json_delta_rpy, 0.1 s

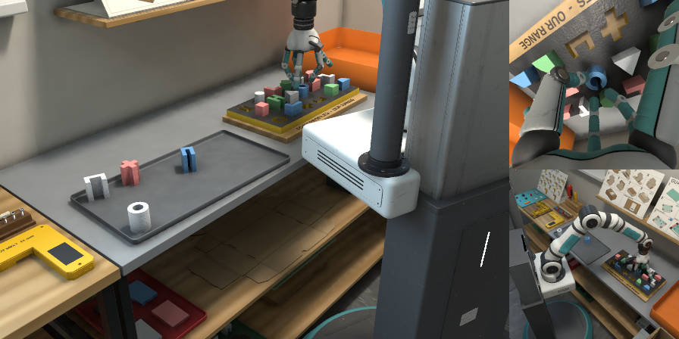R 626 -89 878, 1 -3 -100, 87 49 -1, 37, tips 0 -26 147, 113 -37 129, 16 22 147, -15 21 146, -110 -36 132. Base. Camera -677 764 1410, 78 -41 -48, -47 -88 -2

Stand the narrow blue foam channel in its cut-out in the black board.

{"arm": {"position": {"x": -11.5, "y": 25.4, "z": 0.5}, "rotation": {"roll": 0.1, "pitch": 0.2, "yaw": 2.7}, "grip": 0.24}}
